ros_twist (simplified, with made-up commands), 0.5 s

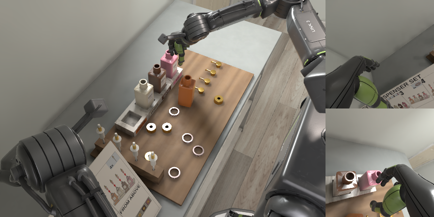R 541 -291 176, -1 0 -100, 77 -64 -1, 43, tips 15 18 124, 24 76 125, 6 76 125, -10 40 66, -21 39 60. L 467 355 411, 0 0 -100, -100 0 0, 96, tips 15 12 123, 21 -106 124, 4 -106 125, -13 -107 122, -28 -104 102. Base. Camera 158 455 920, 32 -54 -78, -86 -51 -1

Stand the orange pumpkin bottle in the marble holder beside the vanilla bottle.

right_twist: {linear: {x: -0.090, y: 0.059, z: 0.002}, angular: {x: 0.01, y: -0.02, z: 1.72}}
right_gripper: {position: 0.044}
right_thumb: {thumb_x: 0.000, thumb_y: 0.000, thumb_z: 0.000}
right_index: {index_x: 0.000, index_y: 0.000, index_z: 0.000}
right_middle: {middle_x: 0.000, middle_y: 0.000, middle_z: 0.000}
right_ring: {ring_x: 0.000, ring_y: 0.000, ring_z: 0.000}
right_little: {little_x: 0.000, little_y: 0.000, little_z: 0.000}
left_twist: {linear: {x: 0.000, y: -0.001, z: 0.000}, angular: {x: 0.00, y: 0.00, z: 0.00}}
left_gripper: {position: 0.096}
left_thumb: {thumb_x: 0.000, thumb_y: 0.000, thumb_z: 0.000}
left_index: {index_x: 0.000, index_y: 0.000, index_z: 0.000}
left_middle: {middle_x: 0.000, middle_y: 0.000, middle_z: 0.000}
left_ring: {ring_x: 0.000, ring_y: 0.000, ring_z: 0.000}
left_little: {little_x: 0.000, little_y: 0.000, little_z: 0.000}
cmd_vel: {linear: {x: 0.000, y: 0.000}, angular: {z: 0.000}}
